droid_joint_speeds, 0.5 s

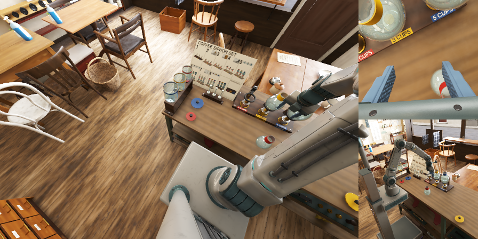R joints 8 23 -8 111 4 35 4, 543 -131 979, 18 -7 -98, -38 -93 0, 66. Torso joints 530. Base. Camera -23 183 1521, 39 23 -89, 52 -86 0

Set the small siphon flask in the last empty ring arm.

[0.27, 0.02, 0.06, 0.37, 0.02, -0.09, -0.47, 0.40, 0.000, 0.000, 0.000, 0.000]
